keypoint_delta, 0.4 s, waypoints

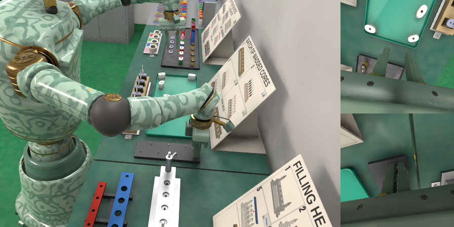R 121 643 648, -1 100 -1, -6 -1 -100, 4. L 37 509 1180, 8 99 -11, -100 8 0, 30. Base. Camera 678, 3 60 80, 100 -5 0

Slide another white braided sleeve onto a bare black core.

R500498500501501505500501496 L500500500 B500500500
